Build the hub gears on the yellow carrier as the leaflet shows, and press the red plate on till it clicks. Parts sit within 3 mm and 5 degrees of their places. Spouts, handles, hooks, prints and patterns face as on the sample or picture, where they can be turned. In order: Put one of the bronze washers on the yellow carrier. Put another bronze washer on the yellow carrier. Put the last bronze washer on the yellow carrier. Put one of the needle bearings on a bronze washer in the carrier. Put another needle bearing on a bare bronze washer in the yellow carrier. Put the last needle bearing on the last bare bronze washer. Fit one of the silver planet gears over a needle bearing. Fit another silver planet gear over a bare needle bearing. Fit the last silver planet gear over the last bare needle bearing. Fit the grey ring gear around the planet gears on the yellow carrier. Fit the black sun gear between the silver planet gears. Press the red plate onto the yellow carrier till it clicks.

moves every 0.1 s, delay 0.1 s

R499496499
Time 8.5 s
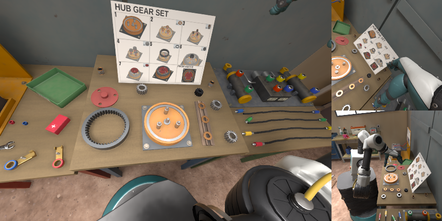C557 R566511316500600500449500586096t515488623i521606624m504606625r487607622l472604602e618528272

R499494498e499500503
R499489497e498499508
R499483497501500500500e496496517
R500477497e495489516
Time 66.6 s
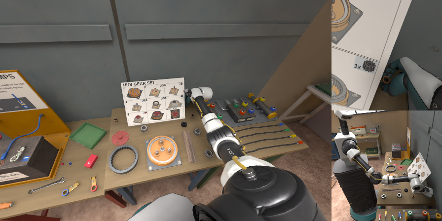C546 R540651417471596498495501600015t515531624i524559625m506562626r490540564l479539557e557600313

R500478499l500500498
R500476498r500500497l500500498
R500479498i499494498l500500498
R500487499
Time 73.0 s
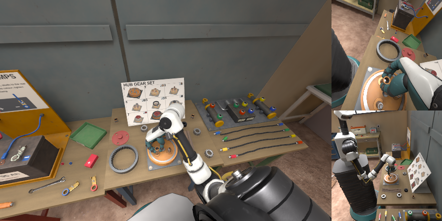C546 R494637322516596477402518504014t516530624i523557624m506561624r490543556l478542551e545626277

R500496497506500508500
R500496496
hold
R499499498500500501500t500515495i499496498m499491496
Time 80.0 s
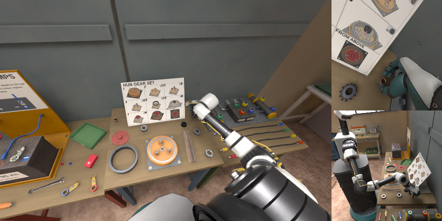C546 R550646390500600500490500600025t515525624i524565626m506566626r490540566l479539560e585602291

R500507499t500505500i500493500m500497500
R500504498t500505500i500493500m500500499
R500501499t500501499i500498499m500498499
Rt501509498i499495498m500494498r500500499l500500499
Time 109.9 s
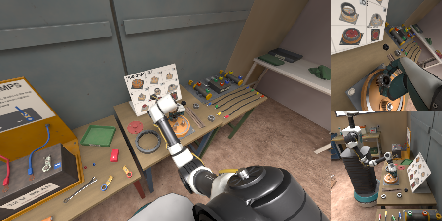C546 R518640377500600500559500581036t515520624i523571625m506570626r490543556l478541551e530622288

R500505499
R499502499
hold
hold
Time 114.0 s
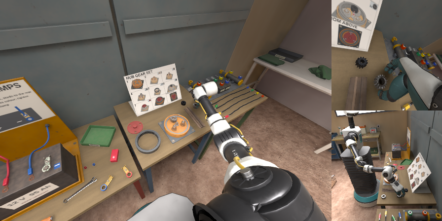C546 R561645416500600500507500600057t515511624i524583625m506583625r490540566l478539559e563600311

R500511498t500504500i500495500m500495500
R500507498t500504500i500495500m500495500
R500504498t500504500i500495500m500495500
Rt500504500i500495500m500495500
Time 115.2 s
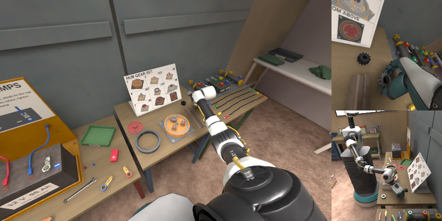C546 R561651416500600500507500600037t515521624i524573626m507573625r490540563l479539556e561601310

R500478499t502524494i498486497m499488496r500500497l500501498
R500475498t502527492i498485496m499487495r500500497l501501498
R499477498t503528492i498485496m500486495l500501498
R500485499r500501497l500501498
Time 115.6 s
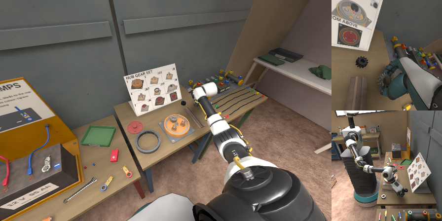C546 R561644416500600500507500600036t515521624i524572625m506572625r490540560l479540554e564600310

Rl500501498
hold
hold
Rm500487496r499501499
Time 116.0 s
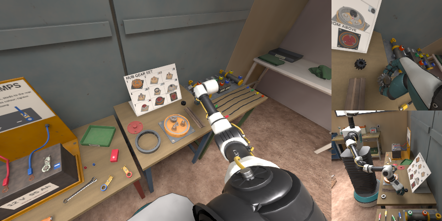C546 R561641416500600500507500600035t515521624i524572625m506571625r490541557l479541552e564599311

R499492497500498500500
R498484494500494500500
R495477491501490500500
R490475487500486500500r500502499
R485479483499482501500
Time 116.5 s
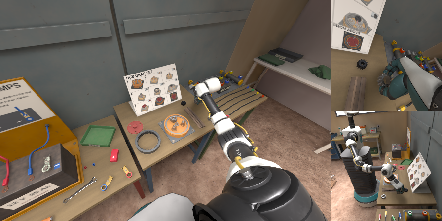C546 R560636414500600500500500600035t515521624i524572625m506571625r490542556l479541551e568598310

R481484481499481501500
R478490479499481501500
R475494477499481501500
R474496475499480501500
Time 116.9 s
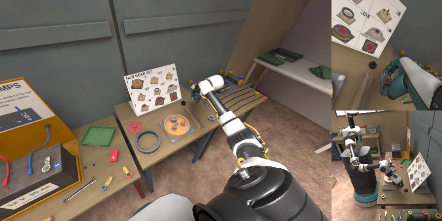C546 R554631408499600499478501597035t515521624i524572625m506571625r490543556l478542551e576596307

R474496473499480501500
R473495471499481501500
R472495468499481501500
R471495466499481501500
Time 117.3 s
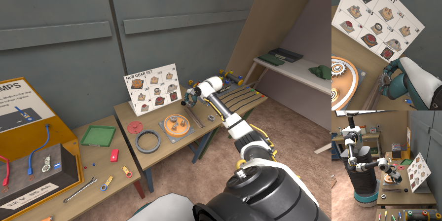C546 R542630397499600498449501586035t515521624i524572625m506571625r490543556l478542551e582594303

R472494465500481501500
R474494466500481501500
R477495467500481501500
R479496469500480501500
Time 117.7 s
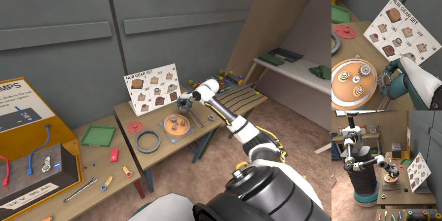C546 R530629383499600497427501569035t515521624i524572625m506571625r490543556l478542551e587592300

R483497472500481500500
R485497473501481500500
R487498475501481499500
R489500476501481499500
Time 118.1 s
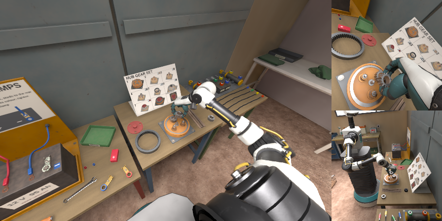C546 R524628373500600497413501549035t515521624i524572625m506571625r490543556l478542551e591590298

R489502477501481500500
R491505479501484500500
R493507484501488501500
R495506489500493501500
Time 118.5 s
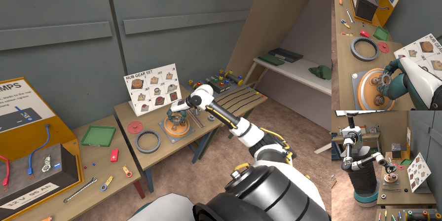C546 R519630363501600500402501522035t515521624i524572625m506571625r490543556l478542551e591591297

hold
hold
hold
R500502499500498500500
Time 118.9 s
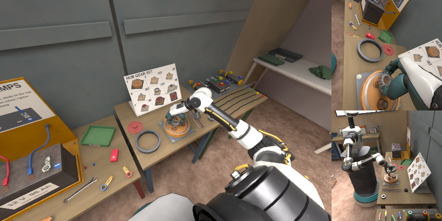C546 R518632360500600500401500515035t515521624i524572625m506571625r490543556l478542551e590592296

R500507499501497500500
R500508499
R500506499
R500504500500500500500
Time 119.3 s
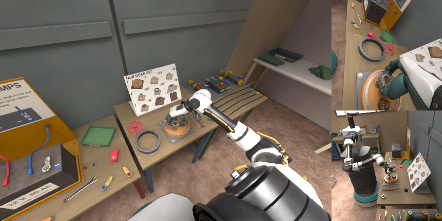C546 R518635360500600500401500513035t515521624i524572625m506571625r490543556l478542551e589594296

R499503500
R498502500
R499502499
hold
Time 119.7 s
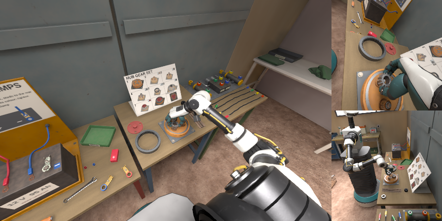C546 R518638361500600500401500513035t515521624i524571625m506571625r490543556l478542551e587597295

hold
hold
R500501499
R500505499
R500508499
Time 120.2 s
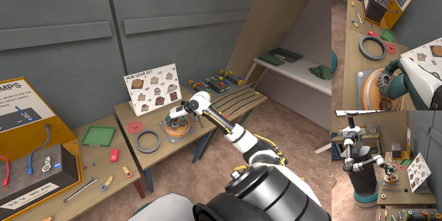C546 R518638361500600500401500513035t515521624i524572625m506571625r490543556l478542551e587597295

R500507499
R500505499
R499503499
hold
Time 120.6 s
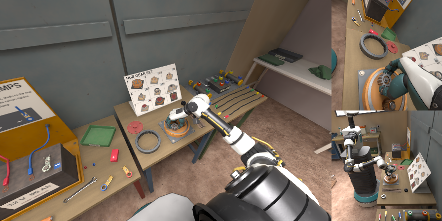C546 R518642361500600500401500513035t515521624i524572625m506571625r490543556l478542551e586600293

hold
hold
R500498499t501515497i499493499m500493498
Rt499500500i500499500m500499500
Rt500498500i500502500m500502500
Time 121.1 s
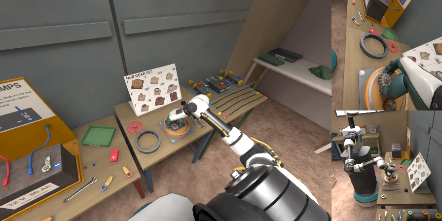C546 R518643361500600500401500513036t515520624i524572626m506572625r490543556l478542551e585600293

Rt500496500i500504500m500504500
Rt500491500i500510500m500510500r500499502l500499502
Rt500484499i500516499m500517499r500496503l500499504
Rt500489500i500511500m500512500r500499505l500499503
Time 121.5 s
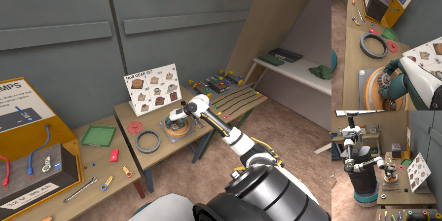C546 R518643361500600500401500513045t515516625i524577626m506576626r490543556l478541551e585600293

Rt500495500r500499503l501499505
Rr500501505
Rm500499500r500499505l501499504
R499494499r500499505
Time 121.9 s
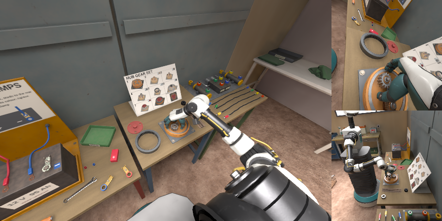C546 R518643361500600500401500513067t515506624i524588626m506588625r490541562l479540557e585600293

R499486499r500500502
R500479502500503500500r500500501l500500501
R500475508501509499500
R504479513501515499500
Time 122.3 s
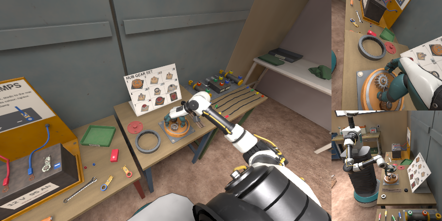C546 R518637361500600500401500516067t515506624i524588626m506588625r490540566l479539559e587597295

R511487517501519499500
R518495519501520500500
R521498521501520500500
R522501520500519500500
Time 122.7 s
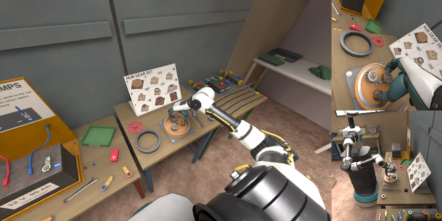C546 R523633369501600501409500541067t515506624i524588626m506588625r490540566l479539560e592591296

R523503520500520500500
R524504520500520500500
R523503519500519499500
R522503518500519499500
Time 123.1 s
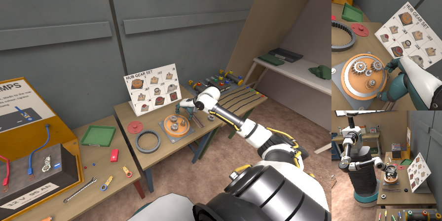C546 R532634377501600500422500562067t515506624i524588626m506587625r490540566l479539560e595587295

R520503518500520500500
R518503516500520500500
R516503514500520500500
R514502513500520500500
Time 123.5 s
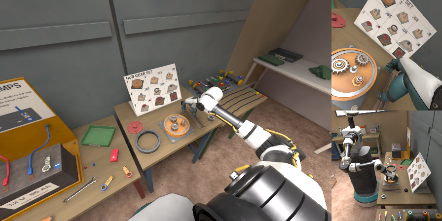C546 R542636385501600499445501583067t515506624i524588626m506587625r490540566l479539560e594588295

R513502513500520501500
R511501512500520501500
R509502510500519500500
R507501508501519500500
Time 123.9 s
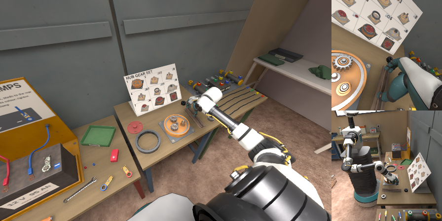C546 R547638391499600499471501596067t515506624i524588626m506587625r490540566l479539560e590594295

R506500507501520501500
R506500506500520501500
R507500505500520501500
R508500504500519501500
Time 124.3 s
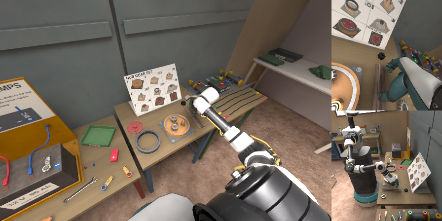C546 R549639393497600499496501600067t515506624i524588626m506587625r490540566l479539560e584600295

R511499503501520500500
R514498501500520500500
R517498499500519499500
R521497497500519499500
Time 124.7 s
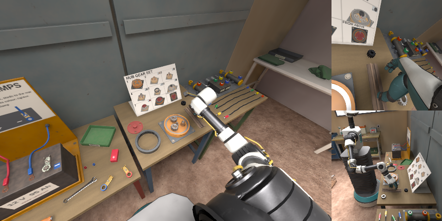C546 R555639395496600500527501596067t515506624i524588626m506587625r490540566l479539560e580603296

R526496493500520499500
R533495490499520498500
R538495487499519497500
R539496486499519498500
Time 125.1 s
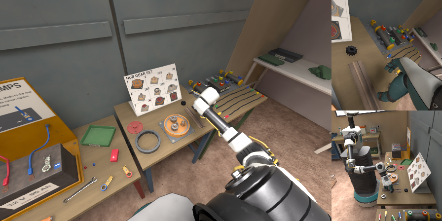C546 R567638392498600500553501585067t515506624i524588626m506587625r490540566l479539560e583601295

R535500486499519499500
R528503489499516499500
R519506492500513499500
R509505495501508499500
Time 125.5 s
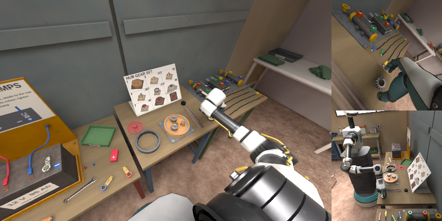C546 R580639388500600500572500569067t515506624i524588626m506587625r490540566l479539560e591593294

R503502497
R500499498500501500500
hold
hold
R500503500t500504500i500496500m500495500
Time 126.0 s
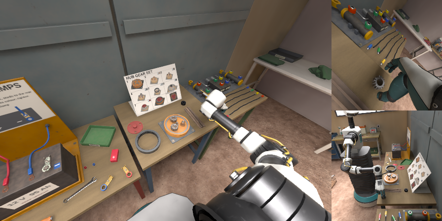C546 R582641387500600500576500565067t515506624i524588626m506587625r490540566l479539560e591594293

R499509500
R499514499t500504500i500496500m500495500
R499515499t500504500i500495500m500495500
R499514499t500504500m500495500
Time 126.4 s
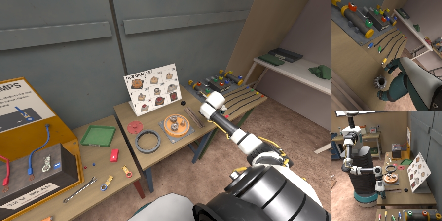C546 R582645387500600500576500565059t515509625i524584626m506583625r490540566l479539560e589597292

R499512499t500504500i500495500m500495500
R500507499t500504500i500495500m500495500
R500504499t500504500i500495500m500495500
Rt500504500i500494500m500495500
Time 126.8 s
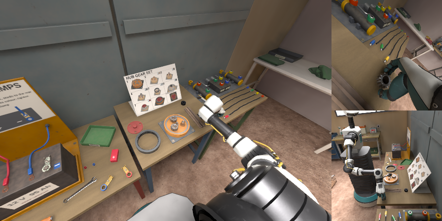C546 R582650387500600500576500565050t515513625i524579626m506578625r490540566l479539560e586601291

Rt500504500i500494500m500495500
Rt500504500i500494500m501500500
Rt500499500i500494500
Rt500505499i499497499m500497499
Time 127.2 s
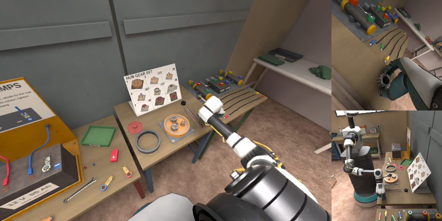C546 R582651387500600500576500565041t515516625i524572626m506573626r490540566l479539560e585601291

Rt501516497i499492498m499491498r500500498l500500498
R499495499t502527494i498489497m499487496r500500497l501500497
R499490499t502521496i499490498m500491497
R499483499t502523495i499488497m500489497r500500497l501501497
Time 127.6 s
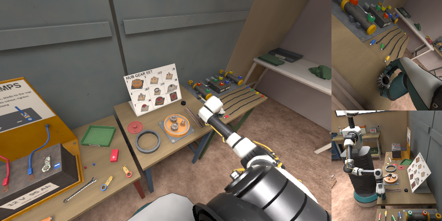C546 R582651387500600500576500565037t515519624i524570625m506571625r490540564l479539558e585601291

R500478499t502525494i498486497m500488496r500500497
R500476499t502528493i498485496m500486496l500500498
R500479499t502529492m500486495r500500497l500500498
R499486499l500500498
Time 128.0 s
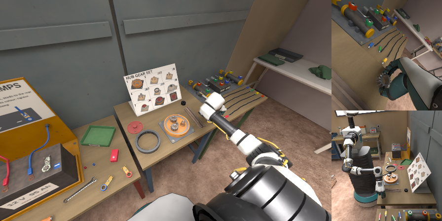C546 R582644387500600500576500565036t515519624i524570626m506570625r490540561l479540555e589596292

R499493499r500501497l500501498
hold
hold
R495489500499499500500r499501499l500501498
